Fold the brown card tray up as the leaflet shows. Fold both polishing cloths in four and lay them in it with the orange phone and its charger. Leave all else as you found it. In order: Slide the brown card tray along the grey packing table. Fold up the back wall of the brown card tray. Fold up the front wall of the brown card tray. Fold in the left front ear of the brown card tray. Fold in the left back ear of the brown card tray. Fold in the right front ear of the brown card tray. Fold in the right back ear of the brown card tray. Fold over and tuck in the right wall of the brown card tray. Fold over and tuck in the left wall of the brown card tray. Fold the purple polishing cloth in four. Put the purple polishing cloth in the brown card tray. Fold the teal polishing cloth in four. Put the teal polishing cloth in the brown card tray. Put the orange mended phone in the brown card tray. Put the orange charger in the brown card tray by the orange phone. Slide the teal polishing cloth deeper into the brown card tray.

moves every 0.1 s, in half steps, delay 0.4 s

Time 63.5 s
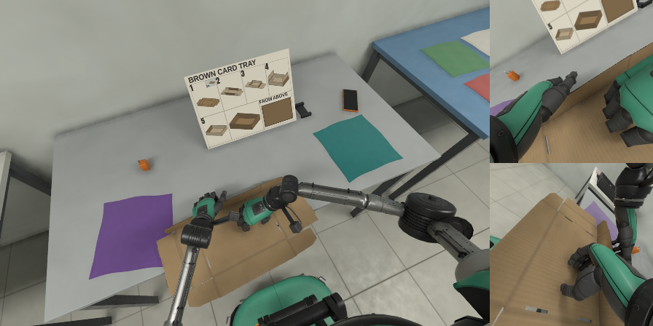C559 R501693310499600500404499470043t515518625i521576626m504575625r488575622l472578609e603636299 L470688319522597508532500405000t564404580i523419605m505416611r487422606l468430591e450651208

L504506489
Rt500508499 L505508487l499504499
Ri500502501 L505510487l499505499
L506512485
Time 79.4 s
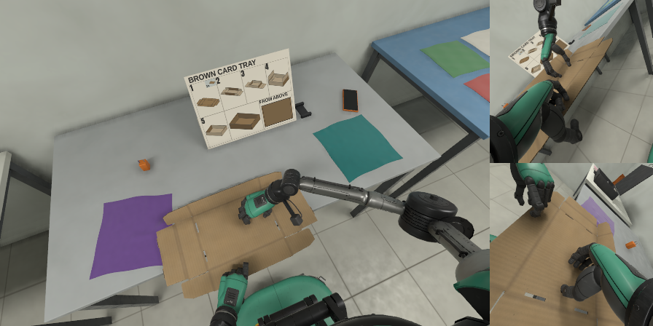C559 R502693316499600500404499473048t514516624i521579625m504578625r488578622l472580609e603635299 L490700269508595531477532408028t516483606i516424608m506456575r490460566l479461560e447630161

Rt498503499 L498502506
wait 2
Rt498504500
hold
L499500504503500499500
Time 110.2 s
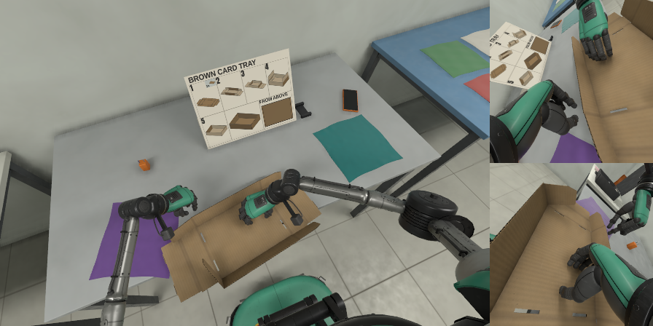C559 R503693316500600500404500472047t516513624i521572625m504576625r488578622l472580609e604635300 L444679321500600500429500429006t512469623i519439627m506456574r490459565l479461559e432632223

R500494500t500500501i500504500m500501500 L458482493
R500490500t500499500i500503500m500501500 L458480493500502500500t501499500i499501499
R494490498i500501500 L460482494
R477494494500496500500 L474492497
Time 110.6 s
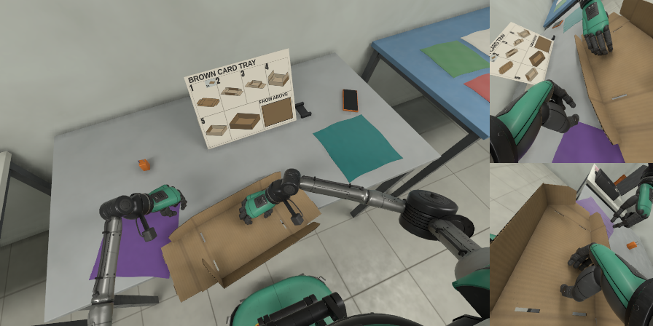C559 R503693316500600500404500472045t515516624i521575625m504577625r488578622l472580609e604635300 L435675320500600500428500430006t514468624i517438626m506456574r490460566l478461560e430629223

R459498489500494500500 L485498499
R449500488500492500500 L491500501
R449500488500492500500 L491500501
R449500488500492500500 L492500499
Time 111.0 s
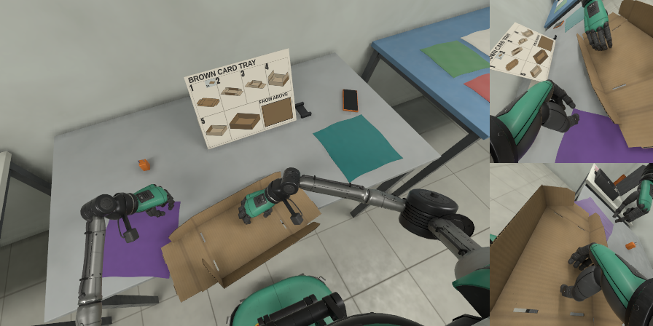C559 R501692316500600500404500472048t515516624i521578625m504578625r488578622l472580609e603634300 L427672318500600500428500431004t515467624i516440625m506456575r490460566l478461560e429627224

R451500488500492500500 L492502499
R451500488500492500500 L492500499
R451500488502492501500 L491500501
R449500488502494501500 L491500501
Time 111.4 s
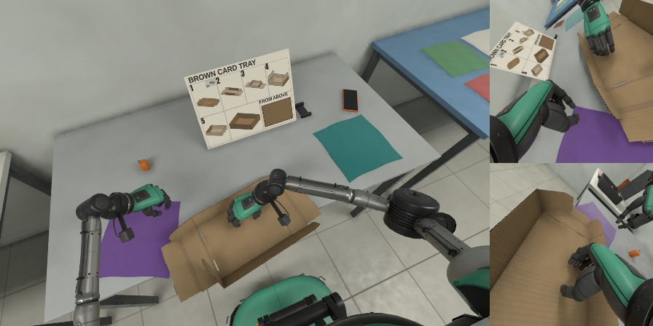C559 R491692313500600500406500466048t515515624i521578625m504578625r488578622l472580609e592635301 L425672319500600500428500431004t515467624i516440625m506456575r490460566l478461560e429627225

R455500488500494500500 L493500502
R475498493 L496500500
R492498499
hold
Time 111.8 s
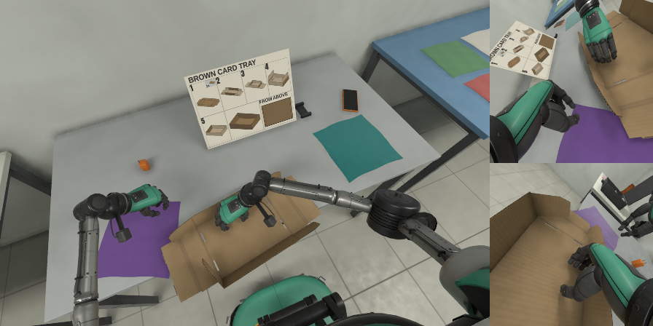C559 R481692311500600500408500461048t515515624i521578625m504578625r488578622l472580609e581634300 L424672319500600500428500431004t515467624i516440625m506456575r490460566l478461560e429626225

hold
hold
R500500506502502501500
R500500513500504500500
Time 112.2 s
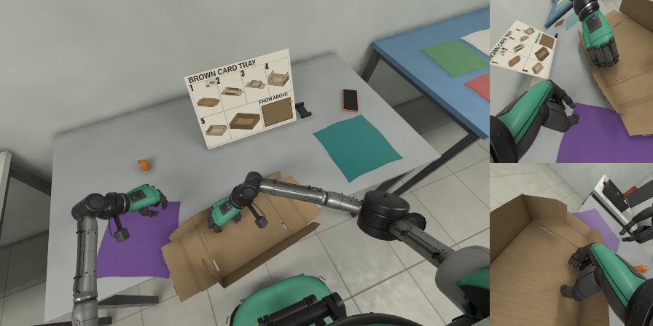C559 R477692310501600500409500460048t515515624i521578625m504578625r488578622l472580609e577634299 L423672319500600500428500431004t515467624i516440625m506456575r490460566l478461560e429626226

R499500521500506500500
R498500523499506502500
R498500527500508500500
R498500527500510500500
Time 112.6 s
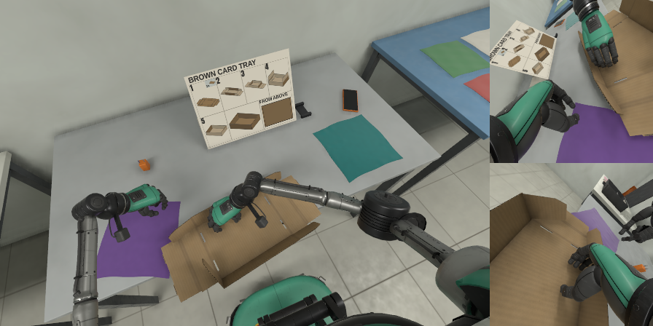C559 R477692312500600500408500461048t515515624i521578625m504578625r488578622l472580609e577634300 L423672319500600500428500431004t515467624i516440625m506456575r490460566l478461560e429626226

R498498529500510500500
R500498530500508500500
R500498530502508501500
R498500527502508501500
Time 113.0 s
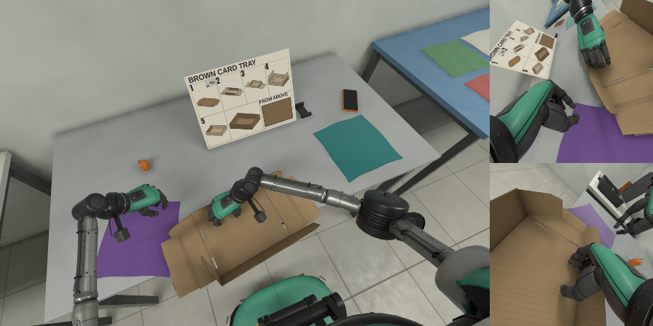C559 R477692317500600500406500466048t515515624i521578625m504578625r488578622l472580609e576633300 L423672319500600500428500431004t515467624i516440625m506456575r490460566l478461560e429626226

R498500523500506500500
R498500516500506500500e493490506
R498500510
hold
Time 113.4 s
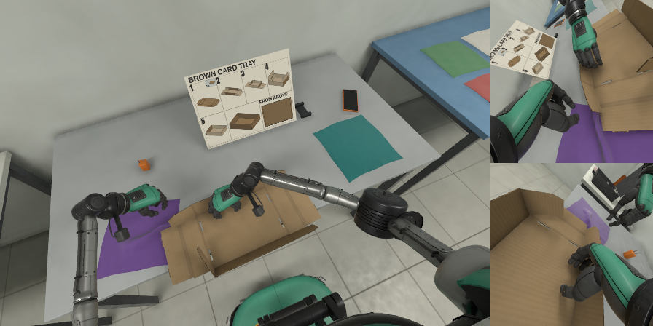C559 R477692323500600500404500472048t515515624i521578625m504578625r488578622l473580609e575632300 L423672319500600500428500431004t515467624i516440625m506456575r490460566l478461560e429626226

hold
Rl500500501
R503500497t500498500i500502500m500503500r500503500l500503500 L502500501t500499500i500501500
R516500491l500502500 L505502508500504500500t500496499i500504499m500500499
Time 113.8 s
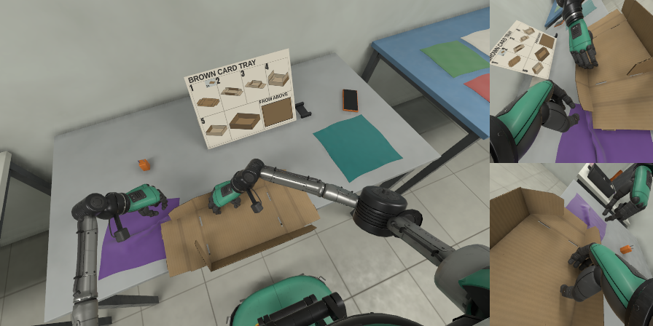C559 R476692325500600500403500474048t515515624i521578625m504578625r488578622l473580609e574630301 L423672319500600500428500431004t515467624i516440625m506456575r490460566l478461560e429626226

R532500484i500502500l500502500 L510506519500508500500t500500501i500501500m500501500
R544500478500502500500 L516510527500512500500t500496499i500505499m500500499r500500499
R552500475 L520512531499514502500t501489496i502511496m500500497r500500497l501500497
R555500473 L522512534500516500500t500501500i500498500m500500501r499500500l501500500
R555500473498502499500 L519512535500516500500i499494502m500500501l500500501
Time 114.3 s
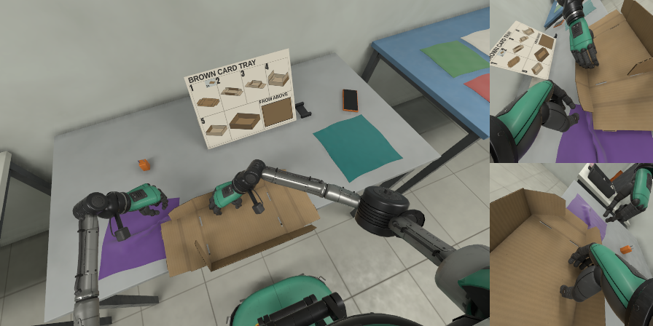C559 R479692323500600500403500474051t515514624i521580625m504580625r488581622l473583609e578632301 L424673321500600500426500433001t515465624i516442625m506456574r490460566l478461560e430626228

R548500475 L514512531500512500500r500500502
R539502480 L512512524500510500500
R523506489 L508514514
R508510496 L505516504
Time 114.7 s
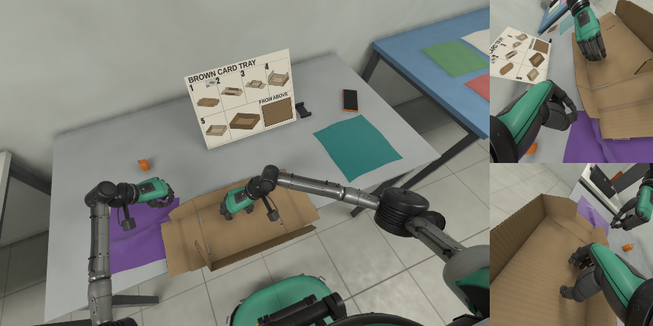C559 R490692318500600500403500475052t515514624i521580625m504580625r488581622l473583609e592634301 L428675327500600500419500441000t515464623i516443624m506456574r490460565l479461559e434625238

R500512500 L501520498
R499516497 L501526496
R501518498 L501526498
R503524499 L501526498
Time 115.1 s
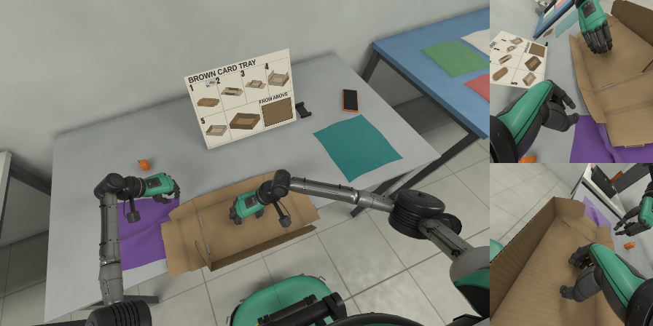C559 R495693316500600500403500476052t515514624i521580625m504580625r488581622l473583609e598635300 L430678330500600500417500445003t515466624i516440626m506456574r490460566l478461560e437625243

R504530501i500502500 L500524500
R504534501i500503500 L498522499
Rm500502501 L497514501
R506534500i500504501
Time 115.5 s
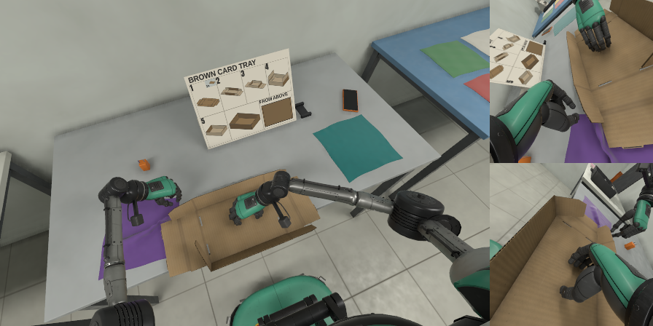C559 R495693315499600500403499476051t515513624i521578625m504579625r488581622l473583609e597635300 L430683330500600500417500445003t515466624i516440626m506456574r490460566l478461560e438626244

Ri500505501m500503501
Rt500502501 L499502504
Ri500506501
Rt500503501m500504501
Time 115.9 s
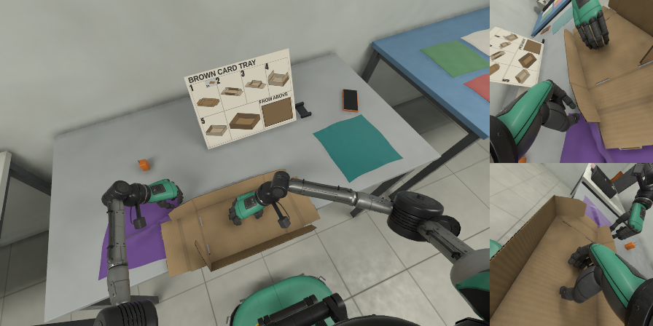C559 R494694315499600500403499476052t515512624i521578625m504579625r488581622l473583609e597635300 L430686329500600500417500444003t515466624i516440626m506456574r490460566l478461560e439627244

R504536500i499506501 L496504505
Ri499507501 L495504507
hold
hold
Ri499508500m500503501
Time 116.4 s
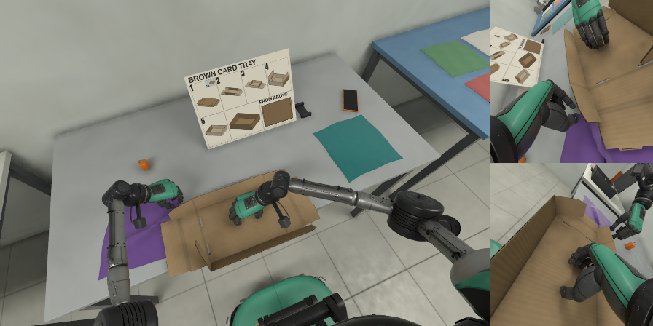C559 R495693315499600500403499476052t515513624i521578625m504580625r488581622l473583609e597635300 L430686329500600500417500444003t515466624i516440626m506456574r490460566l478461560e439627244

hold
Ri499509500 L500502496
R504536500 L504502484
L507504475
Rm499502502 L508504473
L510502472
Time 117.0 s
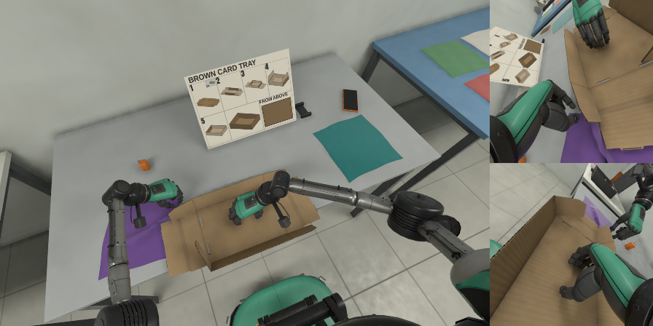C559 R495693316499600500403499476053t515513624i521580625m504581625r488581622l473583609e597635300 L430686330500600500417500444003t515466624i516440626m506456574r490460566l478461560e439627244

Rt500503501 L512502473
Ri501504501 L516502474
Rt500506499i501499500m499500500 L515502476e486504463
Rt501512499i501493500m500498500 L521502478e487502465
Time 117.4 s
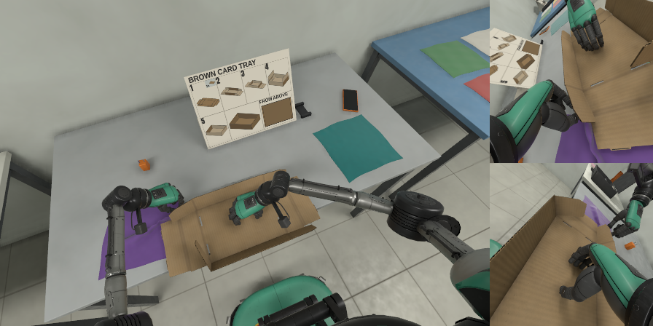C559 R495693315499600500403499476054t515513625i520582625m504580625r488581622l473583609e597635300 L432686324500600500417500444003t515466624i516440626m506456574r490460566l478461560e436630235

Rt501522496i500487499m500496499 L524502481i500500499
Rt502528495i500484499m500494499 L527500484
Rt501526496i500485499m500495499 L529500485
Rt501516498m500499500 L528500489
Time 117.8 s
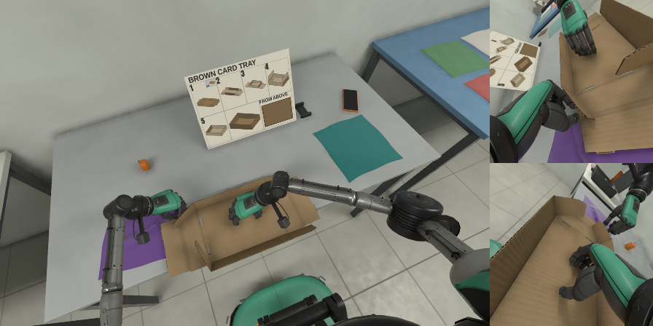C559 R494693315499600500403499476056t515511624i521586625m504579625r488581622l473583609e596636300 L436686318500600500417500444003t515466624i516440626m506456574r490460566l478461560e433631227

Rt499483503i500495500m500504501r500498500l500498500 L525498495i500498501
Rt498478503i500498501m500507501r500500499l500500499 L526498499
Rt498476503i500497501m500508501r500500499l500500499 L526498499
Rt498475503m500508502r500501500l500501500 L525500501
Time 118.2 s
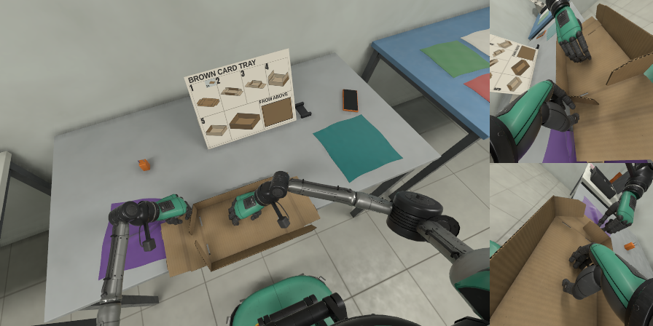C559 R493694315497600499403497476029t517535621i521582625m504574624r488581622l473583609e597636299 L441686314500600500417500444002t515466624i516442625m506456574r490460566l478461560e432633222

Rt498475502 L523500500
Rt498473502i501496501 L519500501i499498500
Rt498472501m499504501 L510500502
Rt498473501
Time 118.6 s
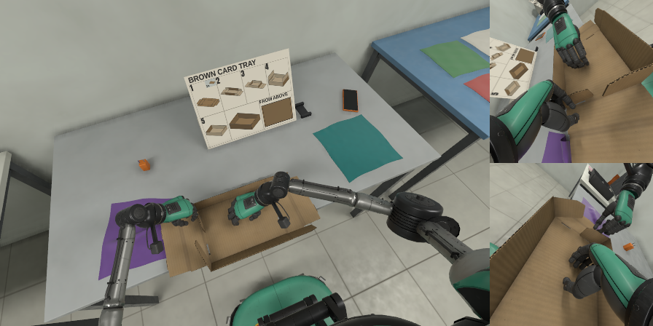C559 R493694315497600499403497476039t516527622i521582625m504579625r488580621l473583609e597636299 L446685313500600500417500444003t515466624i516441625m506456574r490460566l478461560e432633221

Rt498474500 L500502504i499499501
Rt498475499
Ri501497499
Rm500501500
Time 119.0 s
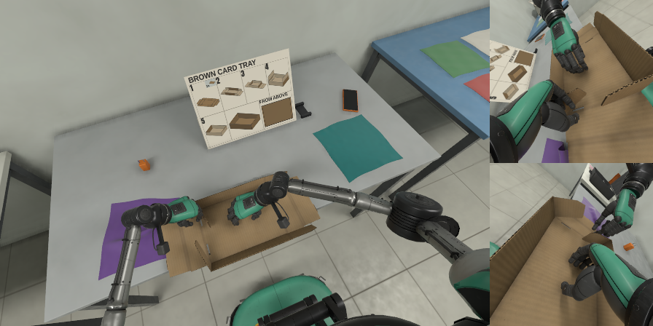C559 R493693315498600500403498476048t516518624i521581626m504582626r488581622l473583609e596636300 L449685313500600500417500445003t515466624i516440625m506456574r490460566l478461560e432634220

Rt499493499m500499500 L503500503
Rt501513501m500497501 L503500503i500500499
R513534500501500492500t501518501m500496501
Rt501521501i500494500m500495501 Li500500499
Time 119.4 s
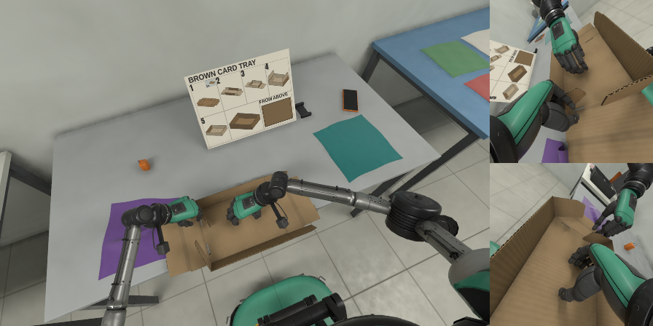C559 R493694315497600500403497476074t514495623i521582625m504585625r488581622l473583609e597636299 L449685313500600500417500445003t515466624i515440626m506456574r490460566l478461560e432634220

Rt501522500i500493500m500493501
Rt502522499i500493500m500492501 L500502504
R511532500t502522499i500493500m500491501 L505502508i499499501
Rt502521499m501490501 L513502511
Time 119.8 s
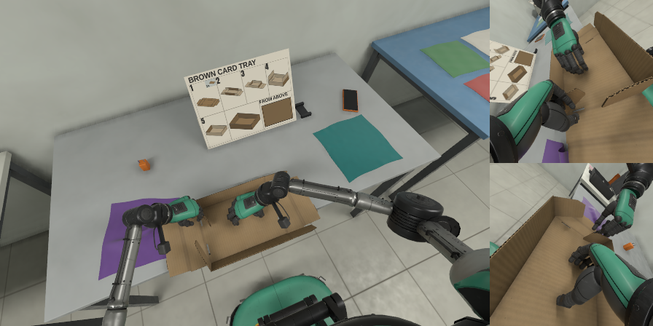C559 R494694315498600500403498476071t514499624i522583625m504586625r488581622l473583609e597636300 L450685313500600500417500445003t515466624i516441625m506456574r490460566l478461560e433634220

R511530500t502517499m501489500 L519502513
R511528500i499497500m501488500 L521502512
R511526500i499500500m500487499 L519500511
R511524500t501506500m500487500 L517500513
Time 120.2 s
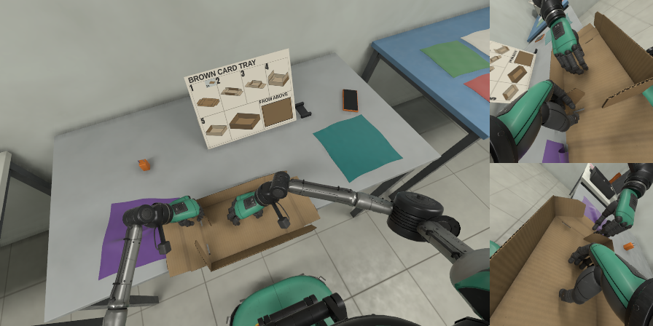C559 R494693315498600501403498476052t515515624i522578625m504586626r488581622l473583609e597636300 L451685314500600500417500445003t515466624i516440626m506456574r490460566l478461560e433634221

Rt501502500i500501500m500490499 L516500514
Rt501498501i500501500m500496500 L515502518
Rt501496501m500498500 L512502519
Rt501493502i500501501m500503501 L512502519
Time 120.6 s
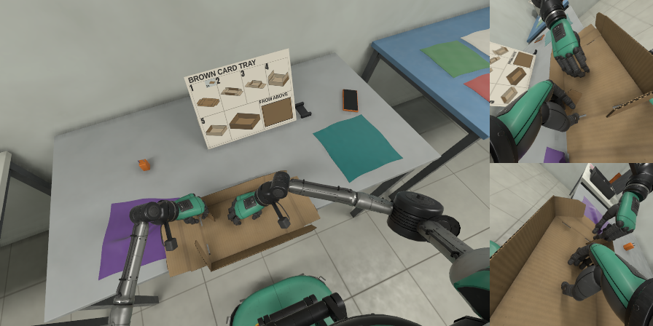C559 R494693315498600500403498476039t515523623i521577625m504578625r488581622l473583609e597636300 L455685316500600500417500445003t515466624i516440626m506456574r490460566l478461560e434635223

Rt501491502i500502501m500505501 L512502519
Rt501489502m500507501 L511502517
Rt501487501i500503500m500507500 L507502511
Rt501485501i500504500m500506500
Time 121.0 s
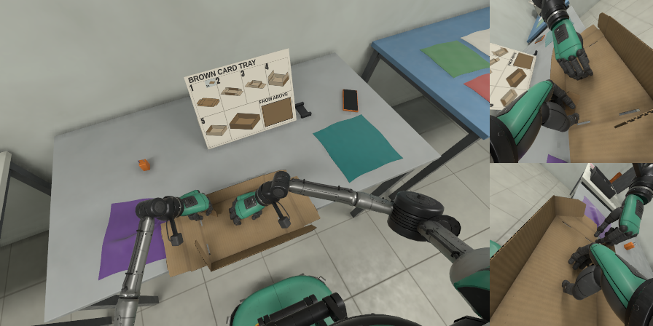C559 R494693315499600500403499476036t515524623i521578625m504572625r488581622l473583609e597636300 L457685319500600500417500445003t515466624i516440626m506456574r490460566l478461560e436635226

Rt501483501i500505500m500506500
Rt501481501
Rt501481501i500506501
Rt500481500i500506501 Li500500499
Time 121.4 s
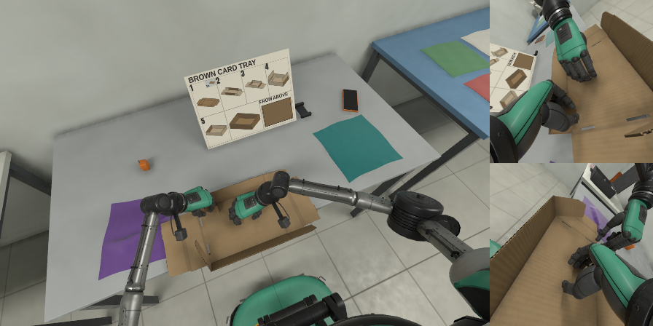C559 R494693315499600500403499476039t515524624i521577625m504578625r488581622l473583609e597636300 L459685321500600500417500445003t515466624i516440626m506456574r490460566l478461560e437636228

Rt500482500i500507501m500502501
Rm500501501 L497502501
Rt500497500i500507501 Li499498500
Rt499509501m500499501
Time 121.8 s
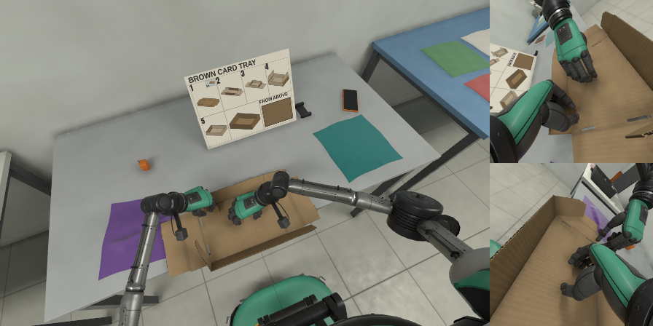C559 R494693315499600500403499476052t516513624i521578625m504582625r488581622l473583609e597635300 L459685321500600500417500445003t515466624i516441625m506456574r490460566l478461560e437636228

Rt499512500 Li499498501
Rt499514500i501507500m500498501
Rt499515499m500497500 L495500496
Rt500513499m500496500 L488500485
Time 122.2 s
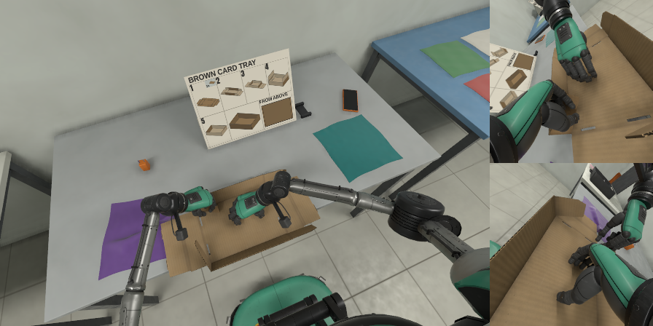C559 R495693316498600500403498476066t516501624i521579626m504583625r488581622l473583609e597636300 L459685321500600500417500445003t515466624i516441625m506456574r490460566l478461560e437636228

Rt500513499 L482498474
Rt500511500i500503500m500495501 L479498471
Rt500509500 L477498475
Ri500502500m500494500 L472496483i500501500
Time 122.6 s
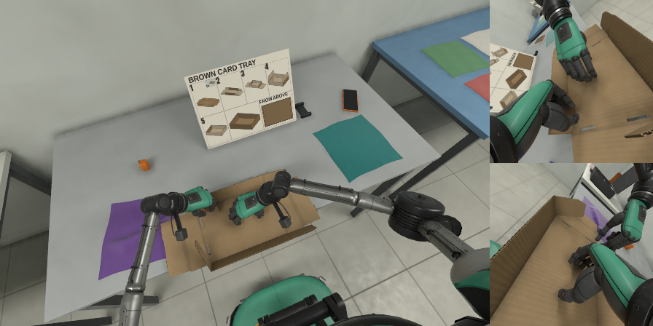C559 R495693316498600500403498476058t515510624i521583625m504583625r488581622l473583609e597636300 L459685320500600500417500445004t515466624i515439626m506456574r490460566l478461560e436635227

Ri500499500 L468494488
Ri500496500m500494500 L467494490
Rt500507500i500496500m500493500 L469492491
Ri499495500 L469492491
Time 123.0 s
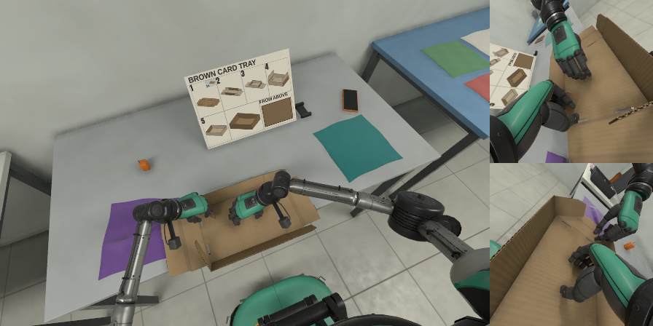C559 R495693315499600500403499476055t515514624i521585625m504583625r488581622l473583609e597636300 L454684314500600500417500445004t515466624i515440626m506456574r490460566l478461560e433634221

Rt501507500i499494500 L476484491500502500500t500506500i499494500
L488472491500506500500t500511500i499488500
Ri500493500 L498462493500508500500t500516500i499484500
Ri500493500m500498501 L502458494499508502500t500513500i500486500
